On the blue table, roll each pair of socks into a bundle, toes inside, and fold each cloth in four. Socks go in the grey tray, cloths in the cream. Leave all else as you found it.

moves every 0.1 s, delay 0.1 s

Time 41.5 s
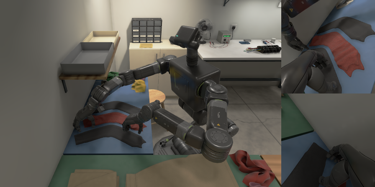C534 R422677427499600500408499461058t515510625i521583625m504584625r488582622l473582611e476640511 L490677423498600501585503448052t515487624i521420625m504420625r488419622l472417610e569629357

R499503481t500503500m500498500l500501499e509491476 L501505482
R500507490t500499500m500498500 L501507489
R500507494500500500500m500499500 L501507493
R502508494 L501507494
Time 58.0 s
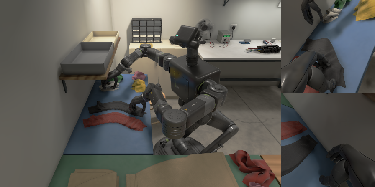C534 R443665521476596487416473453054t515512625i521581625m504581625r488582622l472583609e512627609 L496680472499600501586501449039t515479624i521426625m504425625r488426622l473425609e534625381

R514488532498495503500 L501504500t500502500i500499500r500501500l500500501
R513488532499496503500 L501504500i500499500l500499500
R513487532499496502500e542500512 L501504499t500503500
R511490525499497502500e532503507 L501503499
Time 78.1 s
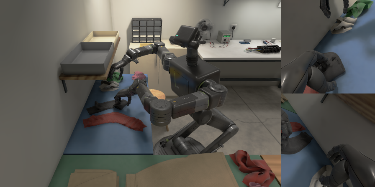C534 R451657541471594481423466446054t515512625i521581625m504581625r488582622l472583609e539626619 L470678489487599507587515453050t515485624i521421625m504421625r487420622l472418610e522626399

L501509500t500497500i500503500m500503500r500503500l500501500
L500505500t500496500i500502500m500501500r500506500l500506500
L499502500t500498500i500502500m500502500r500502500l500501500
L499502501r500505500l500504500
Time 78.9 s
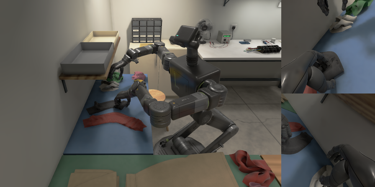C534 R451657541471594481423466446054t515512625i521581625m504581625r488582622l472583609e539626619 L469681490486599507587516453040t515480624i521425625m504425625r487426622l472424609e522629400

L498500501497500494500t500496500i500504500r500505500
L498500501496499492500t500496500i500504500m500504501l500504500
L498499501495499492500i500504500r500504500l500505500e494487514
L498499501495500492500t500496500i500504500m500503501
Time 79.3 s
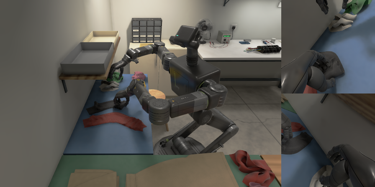C534 R451657541471594481423466447054t515512625i521581625m504581625r488582622l472583609e539626619 L468681491492600504588509453032t515477624i521430625m504429625r487431622l472428609e520626403

L498500501496500492500t500496500i500504500m500504500r500505500l501505500
L499500500496500492500t500496500i500504500m500505500
L499500500496500492500t500496500i500504500r500505500l500505500
L499500501496500493500t499496500i500504500m500504500
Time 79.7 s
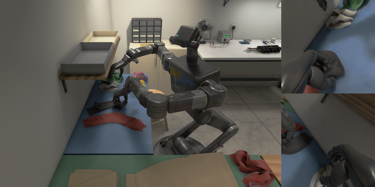C534 R451657541471594481423466447054t515512625i521581625m504581625r488582622l472583609e539626619 L467680491503600498588496453024t516473624i521434625m504434625r487436622l473434609e518622408

L499500501496500493500t499496500i500504500m500504500r500505500l500505500e496503513
L499501500496500493500t500495500i500504500m500504500
L500501500496500493500t500495500i500504501m500504501r500505500l500505500e496507513
L500500500496500493500t500494500i500504501m500504501r500505500l500506500
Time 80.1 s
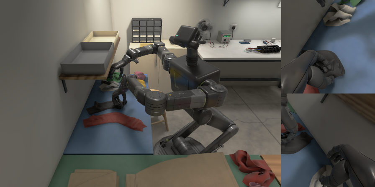C534 R451657541471594481423466447054t515512625i521581625m504581625r488582622l472583609e539626619 L466680492513599493587485453016t515470625i521439625m504439625r487441622l472439609e517623413

L500501500497500493500t500494499i500505500m500504500r500505500l500506500
L500501500498500496500t500493499i500507499m500505500r500506500l500506500
Lt500492499i500507499m500505500r500506500l500506500
L502500499t500497499i500507499m500505500r500506500
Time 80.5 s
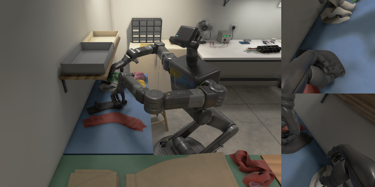C534 R451657541471594481423466446054t515512625i521581625m504581625r488582622l472583609e539626619 L465680492521597489586476454008t515467625i521443626m504444625r487447622l472446610e516624417

Li500507499m500506499
Li500507499m500506500
Li500506499m500506500
Lt500491498i499504499m500501499
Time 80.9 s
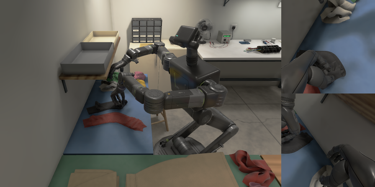C534 R451657541471594481423466446054t515512625i521581625m504581625r488582622l472583609e539626619 L465680492521597489586476454006t515469625i522448626m504448626r487452622l472450610e516624417

Lt501484496i499506498m500502498
Lt501478494i499508497m501503497
Lt501479494i499509497
hold
Lm500506497
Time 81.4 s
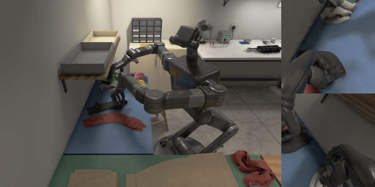C534 R451657541471594481423466446054t515512625i521581625m504581625r488582622l472583609e539626619 L465680492521597489586476454003t515467625i522450626m504449626r487452622l472451610e516624417

Lt501479493i499509496
hold
L502498499499499499500
L504492499498497497500i498509497
L506486499498495496500
L507484500498494495500
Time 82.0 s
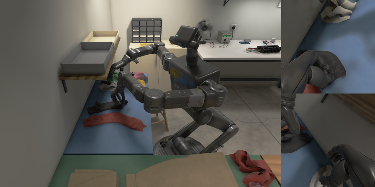C534 R451657541471594481423466446054t515512625i521581625m504581625r488582622l472583609e539626619 L466679492522597488586475455003t515468626i522451625m504449626r487452622l472451610e515623418

L509484499498493495500
L513489499499490497500
L518495500499489498500
L520498499499488497500
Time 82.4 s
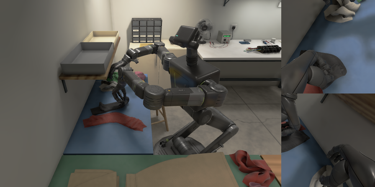C534 R451657541471594481423466446054t515512625i521581625m504581625r488582622l472583609e539626619 L470673492531594489589467467003t515467625i521449626m504449626r487452622l472451610e515619419

L520498499500488497500
L521498500500488498500e501493499
L521497500499488498500
L520497500499488497500
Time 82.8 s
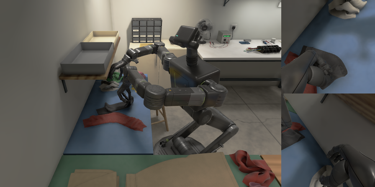C534 R451657541471594481423466446054t515512625i521581625m504581625r488582622l472583609e539626619 L478672492536593494592464484003t514467625i521449626m504449626r487452622l472451610e516617417

L520498500500488497500
L520498500500488498500
L518498499500490498500
L510498499500495498500
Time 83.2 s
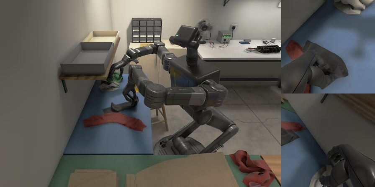C534 R451658541471594481423466447054t515512625i521581625m504581625r488582622l472583609e539626619 L486672492539592500592461499002t514467625i521449626m504449626r487452622l472451610e517615416

hold
L501499500
hold
hold
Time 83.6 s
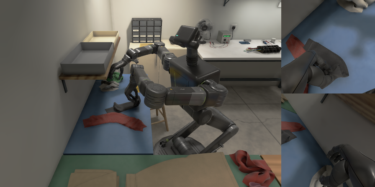C534 R451657541471594481423466446054t515512625i521581625m504581625r488582622l472583609e539626619 L489672492541591502591459505002t514467625i521449626m504449626r487452622l472451610e517615416

hold
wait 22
L500501501500495498500
L499503502500491495500
L498504502501490493500
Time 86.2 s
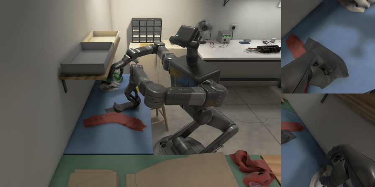C534 R451657541471594481423466446054t515512625i521581625m504581625r488582622l472583609e539626619 L489672493542591503590458507002t514467625i521449626m504449626r487452622l472451610e516615417

L497504502501490493500
L493504499502491492500
L489503495503491491500
L486503493503491490500
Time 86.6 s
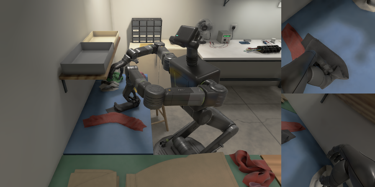C534 R451657541471594481423466447054t515512625i521581625m504581625r488582622l472583609e539626619 L487674494552584513582446520002t513467625i521449626m504449626r487452622l472451610e516618419

L486503494502492490500
L489505495502494492500
L491506494502496495500
L491507494502497496500e499505504
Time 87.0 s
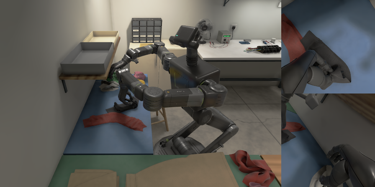C534 R451658541471594481423466446054t515512625i521581625m504581625r488582622l472583609e539626619 L482676492560577521572436526002t513467625i521450626m504449625r487452622l472451610e515623421

L492506495502497496500
L496503497501498497500
L499501498
hold
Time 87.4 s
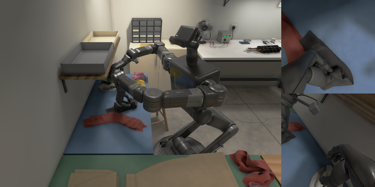C534 R451658541471594481423466446054t515512625i521581625m504581625r488582622l472583609e539626619 L478678490564572526567431527002t513467625i521450626m504449626r487452622l472451610e515625422

hold
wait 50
L501499500500500501500
L501498500498500506500t503482495i500508497m501504498l500499500
L501497499496500512500t502487497i500503499m500501499r500496500l500496500
